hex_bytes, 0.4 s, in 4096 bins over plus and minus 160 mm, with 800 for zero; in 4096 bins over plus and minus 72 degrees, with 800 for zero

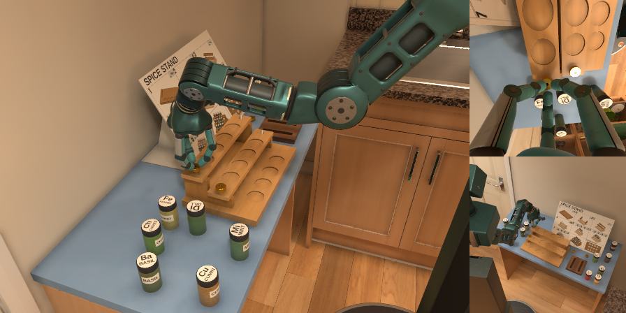R -110 543 764, 1 100 0, 50 -1 -86, 12, tips 0 -12 152, 13 7 154, -13 8 153. Base. Camera 680, -2 57 82, 100 3 0

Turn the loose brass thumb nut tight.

8007FC8797FE7FF6ADEB7800800800800800800800800800800800800
